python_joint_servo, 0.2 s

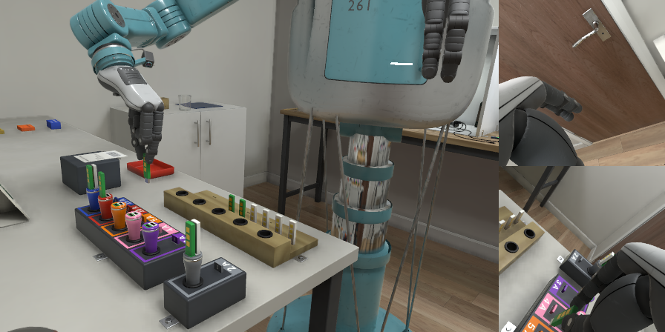R joints 35 53 -36 86 88 -64 -56, 469 -306 156, 0 1 -100, 41 91 0, 1, tips 15 35 124, 16 57 126, 7 44 63. L joints 72 31 -72 121 39 -99 77, 464 92 310, 0 0 -100, -100 0 0, 96, tips 15 12 123, 21 -106 124, 4 -106 125. Torso joints 360. Base. Camera 947 70 313, -89 -36 -28, -39 92 4
right.servo_j([0.602, 0.917, -0.631, 1.503, 1.543, -1.117, -0.971])
right.gripper.move(0.001)
right.move_thumb(0.015, 0.035, 0.124)
right.move_index(0.016, 0.057, 0.126)
right.move_middle(0.007, 0.044, 0.063)
left.servo_j([1.258, 0.547, -1.250, 2.108, 0.674, -1.719, 1.339])
left.gripper.move(0.096)
left.move_thumb(0.015, 0.012, 0.123)
left.move_index(0.021, -0.106, 0.124)
left.move_middle(0.004, -0.106, 0.125)
torso.move(0.360)
base.move(0.000, 0.000, 0.000)

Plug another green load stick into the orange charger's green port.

right.servo_j([0.700, 0.834, -0.640, 1.313, 1.539, -1.162, -1.065])
right.gripper.move(0.000)
right.move_thumb(0.017, 0.046, 0.120)
right.move_index(0.018, 0.046, 0.122)
right.move_middle(0.006, 0.044, 0.063)
